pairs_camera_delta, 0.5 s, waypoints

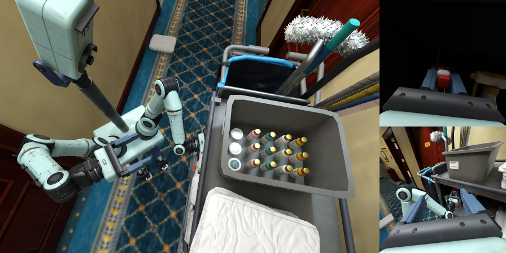R -157 71 546, 82 -40 41, 54 77 -33, 84. L 168 67 821, 97 -17 -17, 9 92 -39, 30. Camera 1956, 5 -39 -92

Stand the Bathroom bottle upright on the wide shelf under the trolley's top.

R: position x=+0 y=+0 z=+0 | L: position x=+0 y=+1 z=+2 rotation rx=+0.4 ry=-0.3 rz=+0.3 grip=+34
